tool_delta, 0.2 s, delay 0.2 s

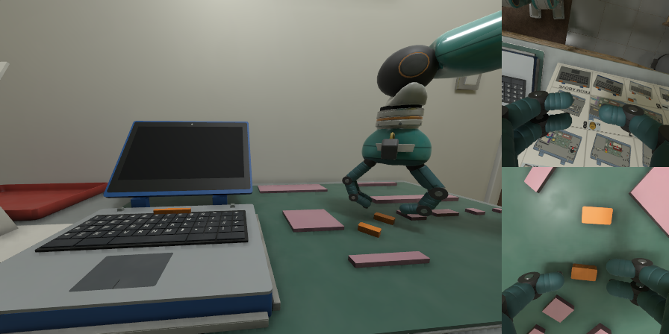R 247 134 291, 0 100 0, -76 0 66, 40, tips 0 -29 129, 12 28 131, -12 28 130. L -400 -85 84, -1 100 0, -97 -1 -25, 24, tips 0 22 129, 12 -20 131, -12 -20 130. Base. Camera 165, 0 18 98, 100 0 0

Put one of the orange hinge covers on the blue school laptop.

R498498510501501502499t500500500i500501500m500500500 L500500500500500500499t500501500i500500500m500500500
